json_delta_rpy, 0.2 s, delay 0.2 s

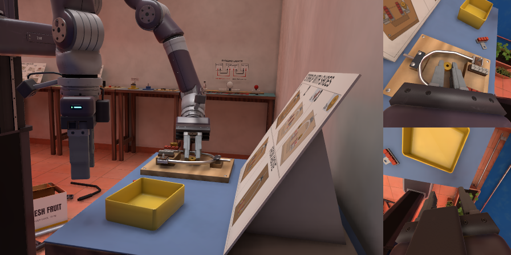R 418 -299 94, 1 0 -100, 48 -88 0, 56. L 504 40 33, 24 -72 -66, -94 -33 1, 18. Base. Camera 764 -759 267, -31 93 -18, 95 32 3

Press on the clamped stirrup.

{"right": {"position": {"x": 0.4, "y": 0.1, "z": -0.1}}, "left": {"position": {"x": 0.5, "y": 0.0, "z": 1.2}, "grip": 0.34}}
